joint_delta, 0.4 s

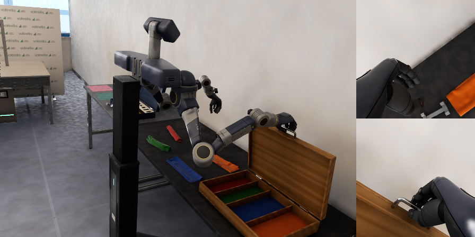R joints -88 -51 119 99 64 -43 -12, 533 -484 1294, 62 -4 -78, 78 -5 63, 2, tips 15 39 124, 21 56 126, 4 56 125, -12 56 122, -27 58 109. L joints 19 51 -38 79 23 -87 19, 612 148 1163, -9 -1 -100, -99 8 9, 28, tips 15 -25 124, 21 -69 125, 4 -68 125, -12 -69 122, -28 -71 109. Torso joints 807. Base. Camera -657 -1275 1799, 53 77 -35, 84 -54 8

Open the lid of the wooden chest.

R607538488574499467497501t500500500i500500499m500499499r500500500l499500500 Lt500500500i500500500m500500500r499500500l500500500 B516481540
